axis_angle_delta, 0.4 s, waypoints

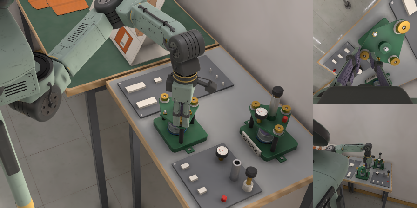R 572 -213 118, 0 0 -100, 68 73 0, 25. Base. Camera 64 -927 1005, 37 62 -69, 86 -50 1

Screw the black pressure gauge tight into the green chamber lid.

position: 0.0 0.0 0.4; rotation: 0.76 0.19 0.62 0.6; gripper: 3.4
base: -0.1 0.0 0.0
